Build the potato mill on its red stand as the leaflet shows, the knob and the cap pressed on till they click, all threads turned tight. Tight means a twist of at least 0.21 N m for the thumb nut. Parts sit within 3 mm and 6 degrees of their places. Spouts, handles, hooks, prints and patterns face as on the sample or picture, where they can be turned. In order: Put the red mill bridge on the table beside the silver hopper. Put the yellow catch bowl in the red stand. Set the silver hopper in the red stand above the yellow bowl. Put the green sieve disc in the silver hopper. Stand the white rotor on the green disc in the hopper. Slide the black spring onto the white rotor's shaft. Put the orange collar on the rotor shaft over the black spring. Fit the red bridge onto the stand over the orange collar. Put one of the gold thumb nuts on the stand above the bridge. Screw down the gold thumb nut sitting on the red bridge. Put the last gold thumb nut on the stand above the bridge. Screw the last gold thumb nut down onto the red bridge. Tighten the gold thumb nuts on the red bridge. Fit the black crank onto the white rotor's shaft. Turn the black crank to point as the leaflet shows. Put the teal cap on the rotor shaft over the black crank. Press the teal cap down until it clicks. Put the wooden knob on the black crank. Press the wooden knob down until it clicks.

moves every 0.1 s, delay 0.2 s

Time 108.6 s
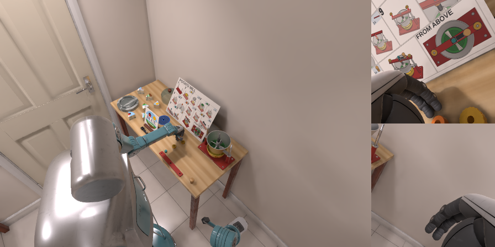C549 R549730309498600501583501555040t516520624i524575625m507575625e504708232 L490799481500600500458500409033t515477624i524430625m507430625e427732413

Lt502478493i498510497m499509496
Lt503471488i498513495m499514494
Li498514495
Lt502476490i498515495m500515494
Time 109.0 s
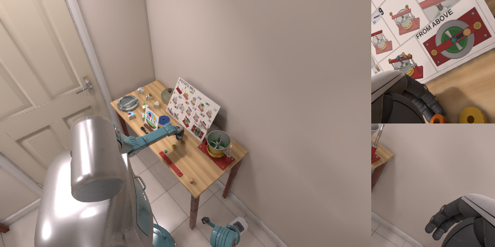C549 R549730309498600501583501555040t516520624i524575625m507575625e504708232 L490799481500600500458500409016t516467623i524437625m506436624e427732413

hold
hold
L500494500t501477491i497513496
L501486499501500500500t500479492i497511496m499513494
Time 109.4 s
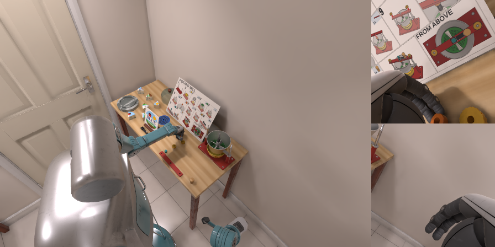C549 R549730309498600501583501555040t516520624i524575625m507575625e504708232 L490799481500600500458500409014t517466623i525438624m506437625e427732413

L506477496503502499500t500481493i497510497m499512495
L512470492506504497500t500484494i498509497m499509496
L518464488510506495500t499485495i498508497m500510496e488504492
L522460485513507493500t499486495m500509496
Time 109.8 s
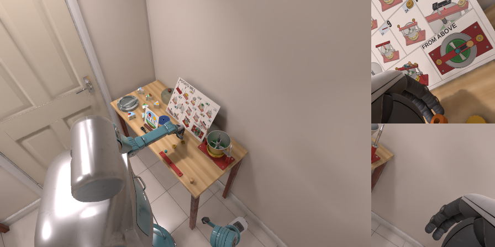C549 R549730309498600501583501555040t516520624i524575625m507575625e504708232 L492792480502600503456504410014t516467623i524438625m506437625e425732412

L524457485514508492500
L525457485513508492500
L525458484512508492500t500482493i498509497m500510495
L525457485511508492500t501479492i498511497m500512495
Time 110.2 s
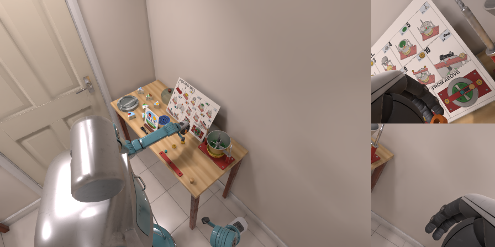C549 R549730309498600501583501555040t516520624i524575625m507575625e504708232 L502774475513597522448525418015t516467623i524438624m506437625e420734408

L525457485508508494500t501477491i498512496m500513494
L526457486504508496500t501476491
L528459486499509500500t501477491
L532464485494510505500t500479492i498511496m500512495
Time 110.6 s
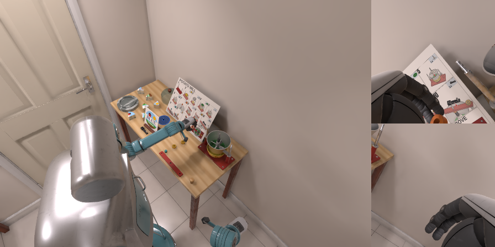C549 R549730309498600501583501555040t516520624i524575625m507575625e504708232 L514755468526591532442542430014t516467623i524439625m506437625e421735406

L539475482492510508500t500481493i498510496m500511495
L544486480491510510500t500482494i498509497
L547492478490511511500t500484494i498508497m500510496
L547495478490511511500
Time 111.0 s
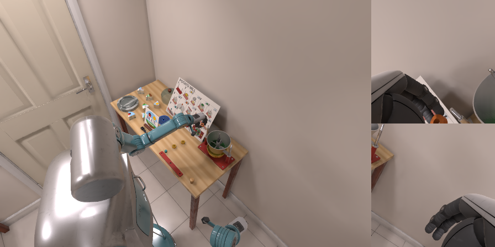C549 R549730309498600501583501555040t516520624i524575625m507575625e504708232 L529742461522595521430531436014t515467623i524439625m506437625e433731414

L543497481491510511500m500509496
L536498484492508511500m500510496
L526498488494506509500t500481493i499509497m500511495
L517498492497504505500t500480493i499510497
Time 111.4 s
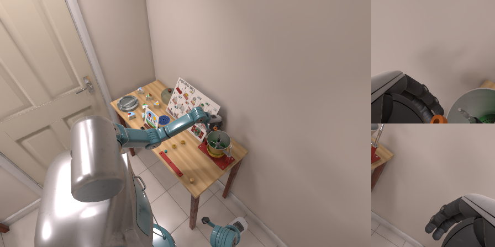C549 R549730309498600501583501555040t516520624i524575625m507575625e504708232 L548740451507600505417509445015t515467623i523438624m505437625e456720417

L508499496498502502500
L502499499
Lt500481493
Lt500482494i498508497
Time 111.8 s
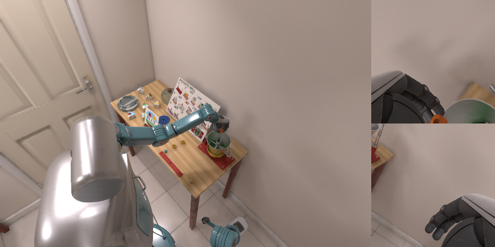C549 R549730309498600501583501555040t516520624i524575625m507575625e504708232 L554740448500600500414500449014t514467623i524439625m505437625e466713417

hold
Lt501484494m501510496
Li498507497
L500502499501500500500m500509496
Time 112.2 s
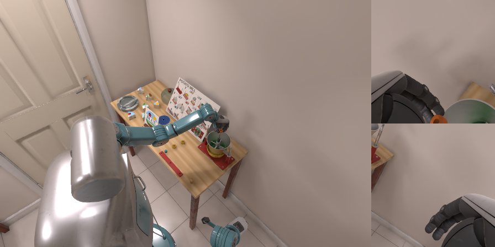C549 R549730309498600501583501555040t516520624i524575625m507575625e504708232 L554740448500600500414500449015t514468623i524439624m505437625e466713417

L499505499502500500500t501483494
L499506499502500499500t501480493i498509497m499511495
L500506499502500499500t502478492i498511497m500512495
L500506499t502477491i498511496m500513494
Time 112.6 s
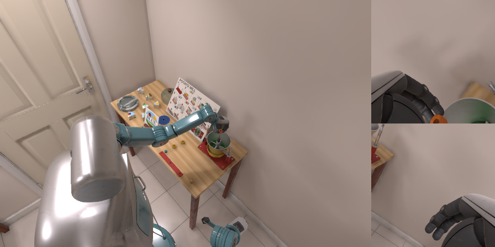C549 R549730309498600501583501555040t516520624i524575625m507575625e504708232 L553741448500600502414501449015t514468623i524439624m506437625e466713417

L500506499
L500506500t502478492
L500506500
L500506500t502480493i498509497m500512495
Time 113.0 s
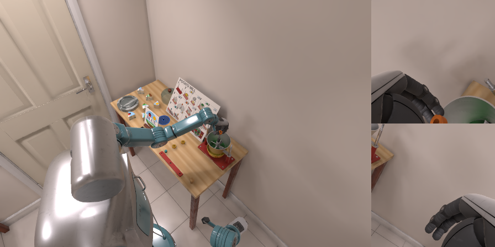C549 R549730309498600501583501555040t516520624i524575625m507575625e504708232 L554743448501600503414502449014t514467623i524439624m506437625e465715416

L500505500t502481493m500511495
L500505500t502482494i498508498m500510496
L500506500t501483494
L500506500
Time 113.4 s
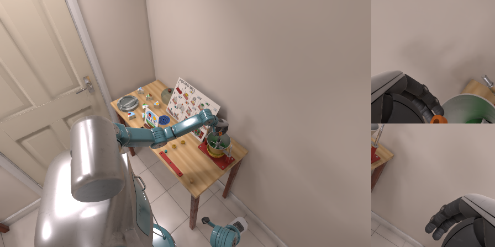C549 R549730309498600501583501555040t516520624i524575625m507575625e504708232 L553746448501600503414502449015t514468623i523439624m506437625e464715416

L500505500t501484495i499508497m500509496
L500505500t501485495
L500506500i499507497
L500506500t501485495
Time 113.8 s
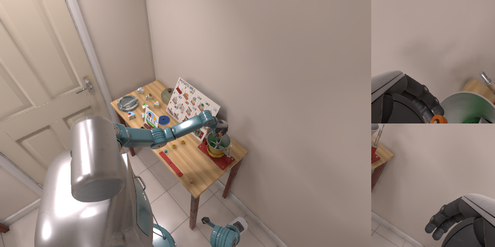C549 R549730309498600501583501555040t516520624i524575625m507575625e504708232 L553748448501600503414502449015t514468623i524439625m506437625e464716415

L500506500t501483494i498508497m500510496
L500506500t502480493i498509497m500511495
L500506500t502479493i498510497m500512495
L500506499t502479492i498510496
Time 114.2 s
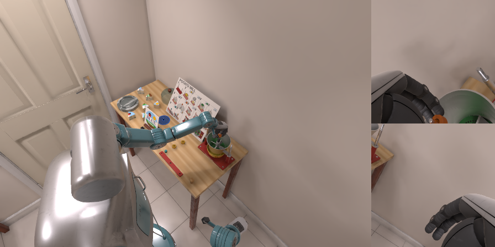C549 R549730309498600501583501555040t516520624i524575625m507575625e504708232 L553751448501600503414502449015t514468623i524439624m506437625e464716415

L500505499
L500505500t501480493
L500506500
L500506500t501481493i498509497m500511495
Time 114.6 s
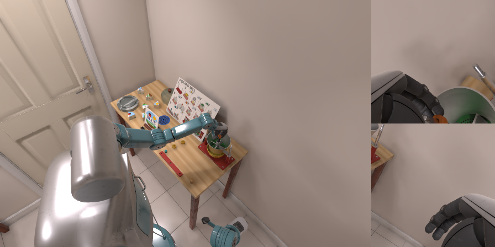C549 R549730309498600501583501555040t516520624i524575625m507575625e504708232 L553753448501600503414502449015t515467623i524439624m506437625e463717414

L500505500
L500505500t502482494
L500504500t501483494i498508497m500510495
L500502500
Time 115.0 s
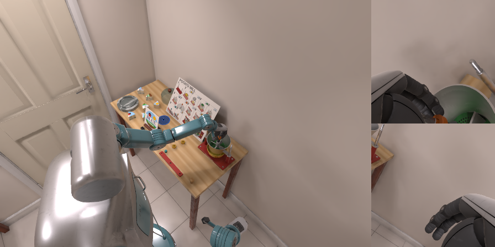C549 R549730309498600501583501555040t516520624i524575625m507575625e504708232 L553756448501600503414502449015t514468623i524439624m506437625e463717414

hold
hold
Lt501491497i499504499m500505498
L500499500t500501500i500501500m500501500
L500498500i500499500m500499500
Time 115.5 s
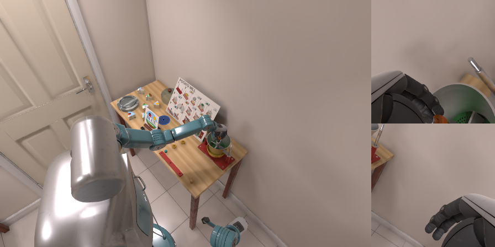C549 R549730309498600501583501555040t516520624i524575625m507575625e504708232 L553757448501600503414502449015t515468623i523439624m506437624e463718414

Lt500501500i500498500m500498500
Lt500501500i500497500m500498500
L500499500t500502500i500497500m500497500
Lt500509500i500491500m500492500
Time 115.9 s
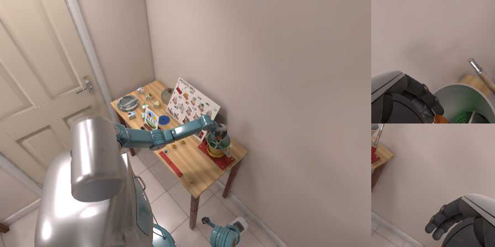C549 R549730309498600501583501555040t516520624i524575625m507575625e504708232 L553756448501600503414502449019t514470624i524437624m506435625e463718414

Lm500493500
Lt501507501i500495501
L500499500i500498501
L500493501t501504501i500496501m500496501
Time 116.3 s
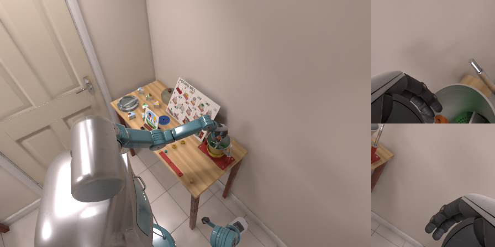C549 R549730309498600501583501555040t516520624i524575625m507575625e504708232 L553756448501600503414502449033t514476624i524429625m506428625e463717414

L499484502501500500500i500496500m500497500
L496475507503499496500t500503500
L490470511505499492500m500499500
L473477507506499489500
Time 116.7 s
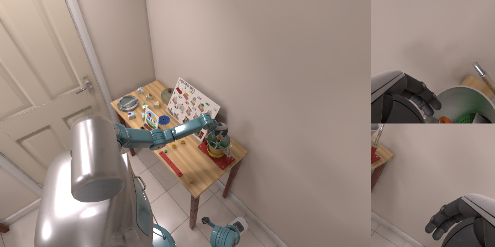C549 R549730309498600501583501555040t516520624i524575625m507575625e504708232 L553753448501600504414503449042t515481625i524425626m506425625e463717415

L458486499508498486500
L449494492509497485500
L447499487509498486500
L447502485508498487500e430520483
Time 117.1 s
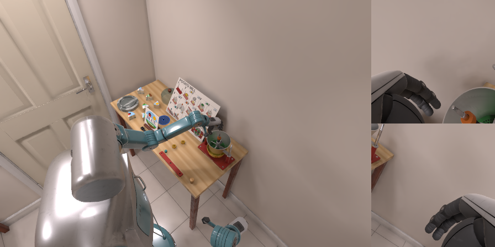C549 R549730309498600501583501555040t516520624i524575625m507575625e504708232 L543743451517598513417521448044t515483625i524424625m506424625e448725416

L448503485507498488500
L451510486505498491500
L454519486503497495500
L461530486
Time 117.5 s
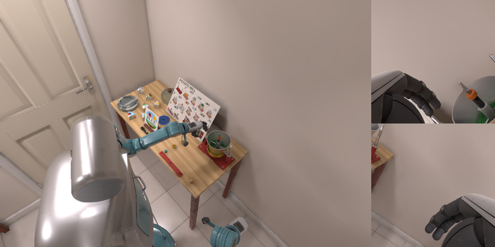C549 R549730309498600501583501555040t516520624i524575625m507575625e504708232 L521742445536590526425544450044t515483625i524424625m506424625e418734409

L467537487500498501500
L470540488497498504500
L471540488495498507500
L472540488492498510500
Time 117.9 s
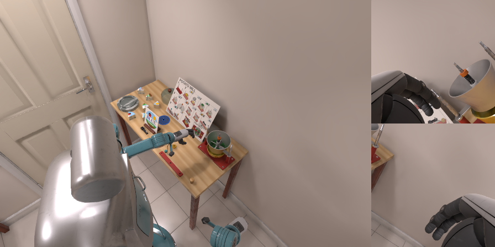C549 R549730309498600501583501555040t516520624i524575625m507575625e504708232 L504753440538588529429548449044t515483625i524424625m506424625e399735395

L473540488490498512500
L472539489489498513500
L473538489489498514500
L476534491489498514500e496497510
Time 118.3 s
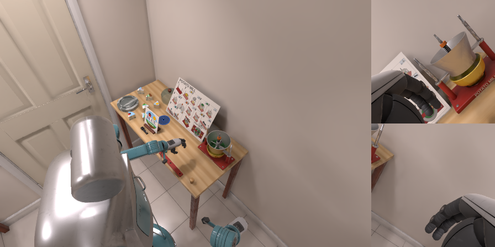C549 R549730309498600501583501555040t516520624i524575625m507575625e504708232 L491771434525595520425532442044t515483625i524424625m506424625e391733389

L481529492489499513500
L486521495492499510500
L491513497495499506500
L495506498
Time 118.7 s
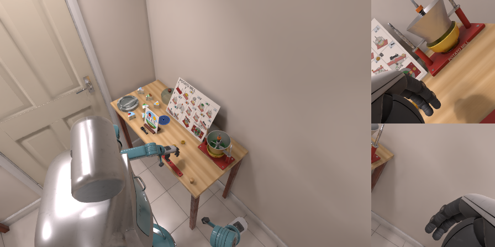C549 R549730309498600501583501555040t516520624i524575625m507575625e505708232 L480786429505600505423507437044t515483625i524424625m506424625e388731392

hold
hold
hold
L501505500
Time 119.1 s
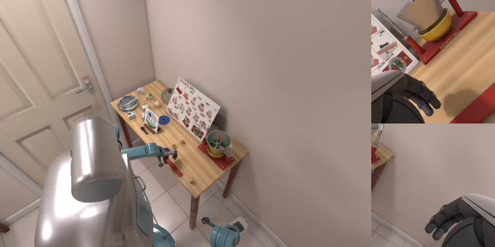C549 R549730309498600501583501555040t516520624i524575625m507575625e505708232 L477790428500600500423500436044t515483625i524424625m506424625e388731393

L501512500
L500518500
L500520500
L500517500
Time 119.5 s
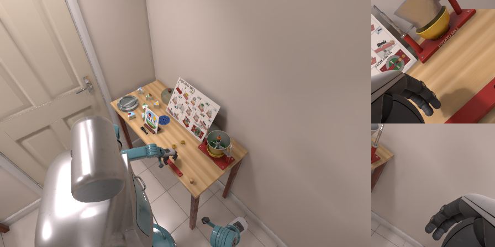C549 R549730309498600501583501555040t516520624i524575625m507575625e505708232 L477793428500600500423500436044t515483625i524424625m506424625e389732393

L500511500
L500506500
hold
hold
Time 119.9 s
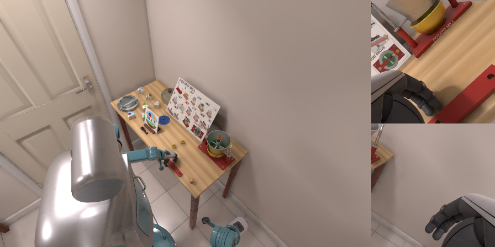C549 R549730309498600501583501555040t516520624i524575625m507575625e505708232 L477799428500600500423500436044t515483625i524424625m506424625e391733391

Lt500496500i500502500m500502500
Lt500491500i500508500m500508500
Lt500494500i500506500m500506500
L499501500t501490498m500505499
Lt502481495i499507498m500506498
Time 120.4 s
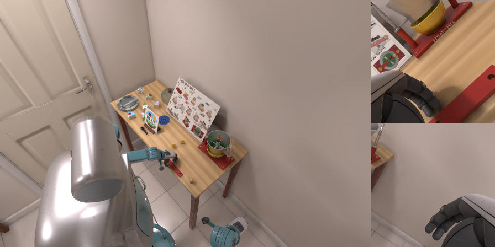C549 R549730309498600501583501555040t516520624i524575625m507575625e505708232 L477799428501600501423501436039t515480625i524426625m506426625e391733391

Lt502474492i499511497m500508496
hold
Li499505499m500504498
Lt502475493i499507499m499507499
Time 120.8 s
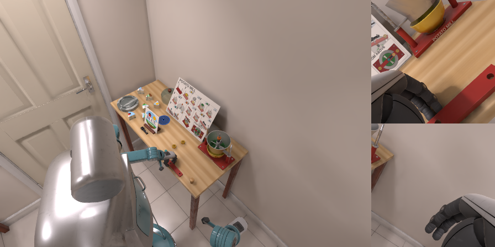C549 R549730309498600501583501555040t516520624i524575625m507575625e505708232 L476800428500600500423500436026t516475624i523434624m506434623e391733391

hold
Lt502475492
L503499503
L503494503
L505487503
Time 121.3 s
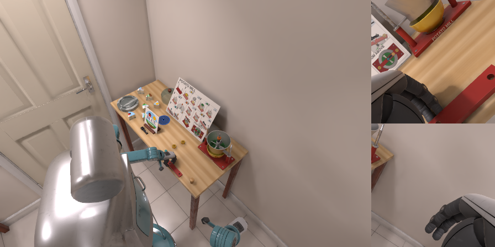C549 R549730309498600501583501555040t516520624i524575625m507575625e505708232 L476800428500600500423500436024t515474624i523436624m506436624e391733391

L510479504t502475492i499512497m500511496
L518473505
L528469507
L535468509
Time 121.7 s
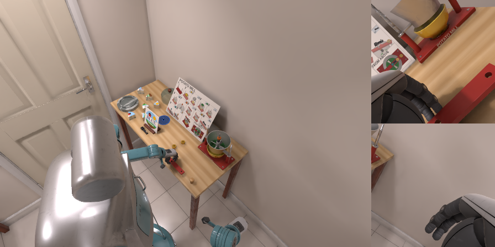C549 R549730309498600501583501555040t516520624i524575625m507575625e505708232 L480793429500600500423500436023t516471624i524434625m506434625e391733393

L538466510t502477492
L538466510t502478493
L538466509500499500500t502479494i498511497m500511496
L539466510t501480494
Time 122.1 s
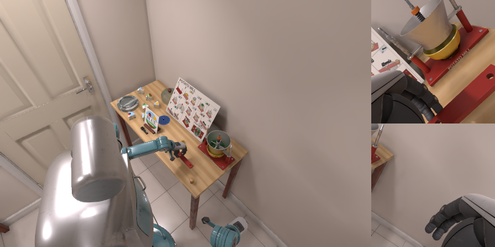C549 R549730309498600501583501555040t516520624i524575625m507575625e505708232 L495779433500600500423500436023t516472624i524434625m506434625e403735399

L539466510i499510497m500510496
L539466510t501481494i499509497m499509496
L538466510m499509497
L538466510500499500500t502482495m499508497
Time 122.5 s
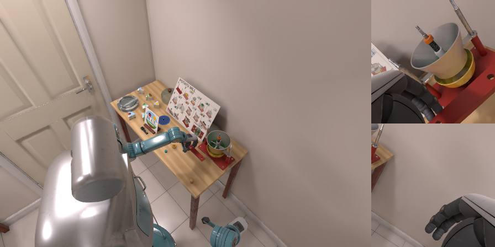C549 R549730309498600501583501555040t516520624i524575625m507575625e505708232 L512765437500600500424500435023t515472624i523435625m507435624e422736406

L539467510t502481495m500509497
L541469510t502480494m500510496
L543472511i499510497
L543476511
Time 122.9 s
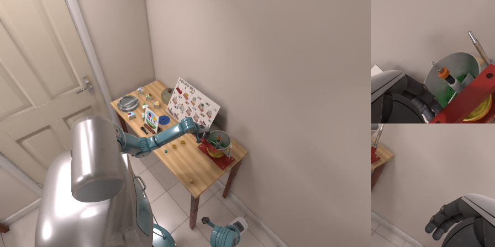C549 R549730309498600501583501555040t516520624i524575625m507575625e505708232 L529750442500600500424500435023t515472624i523435625m507435625e442730411

L540484510i499509497
L535491509500499499500
L525496506
L515498504
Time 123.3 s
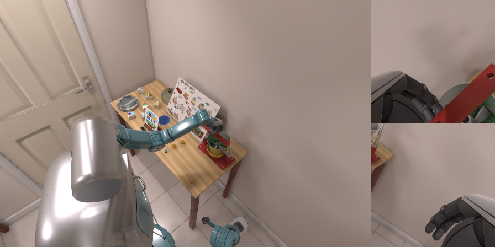C549 R549730309498600501583501555040t516520624i524575625m507575625e505708232 L547742446499600500424499435023t516472624i523435625m507435625e461719413

L507500501
hold
L500500500
hold
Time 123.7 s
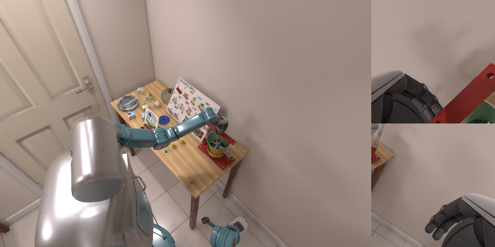C549 R549730309498600501583501555040t516520624i524575625m507575625e505708232 L553741448500600500425500434023t516472624i523435625m507435625e468714413

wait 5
L500501500501500501500
L501503500502501501500
L502505500
L502505500501501500500
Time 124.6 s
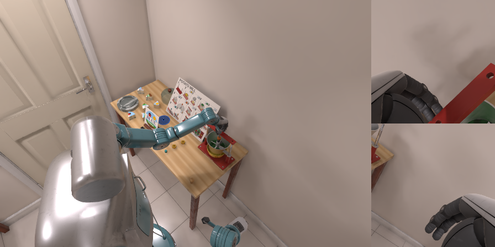C549 R549730309498600501583501555040t516520624i524575625m507575625e505708232 L553741448500600500425500434023t516472624i523435625m507435625e468714413

L501505500501500500500
L500505500
L500505500
L500505501
